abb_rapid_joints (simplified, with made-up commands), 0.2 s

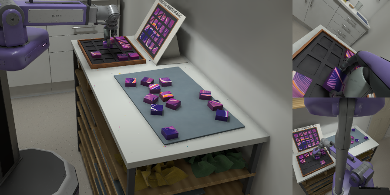R joints -42 84 26 36 -73 -78, 370 435 78, 2 0 -100, -39 92 -1, 45, tips 16 16 122, 24 75 123, 6 75 123, -8 28 64, -17 30 56. Torso joints 695. Base. Camera 916 -1380 827, -15 85 -50, 98 20 5
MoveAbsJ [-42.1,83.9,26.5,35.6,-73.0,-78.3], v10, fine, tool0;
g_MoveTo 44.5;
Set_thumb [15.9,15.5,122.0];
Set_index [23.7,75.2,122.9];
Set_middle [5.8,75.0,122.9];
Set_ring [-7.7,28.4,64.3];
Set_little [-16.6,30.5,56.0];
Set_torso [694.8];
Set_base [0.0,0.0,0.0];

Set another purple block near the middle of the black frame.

MoveAbsJ [-44.7,82.9,38.4,37.1,-75.6,-82.8], v300, fine, tool0;
g_MoveTo 29.5;
Set_thumb [18.0,39.4,116.0];
Set_index [22.7,62.8,121.0];
Set_middle [5.9,63.0,119.1];
Set_ring [-7.8,28.5,62.7];
Set_little [-16.1,30.5,56.7];
Set_base [0.0,0.2,0.0];
